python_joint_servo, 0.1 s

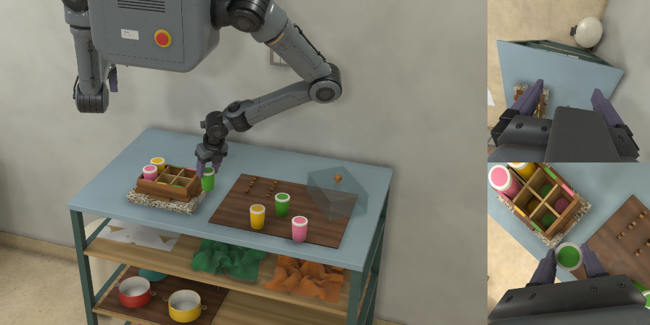R joints 33 37 -111 111 -6 -55 -118, 181 -55 155, 20 26 -95, 80 -61 0, 48. L joints -2 3 22 105 14 -105 57, 386 416 277, 1 -1 -100, 100 3 1, 94. Torso joints 772. Base. Camera -1598 -791 1288, 82 28 -50, 32 -95 0
right.servo_j([0.578, 0.649, -1.931, 1.946, -0.112, -0.968, -2.057])
right.gripper.move(0.048)
left.servo_j([-0.027, 0.044, 0.378, 1.831, 0.242, -1.827, 0.992])
left.gripper.move(0.094)
torso.move(0.772)
base.move(0.000, 0.000, 0.000)

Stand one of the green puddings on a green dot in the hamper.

right.servo_j([0.551, 0.553, -1.779, 1.923, -0.349, -1.028, -1.935])
right.gripper.move(0.046)
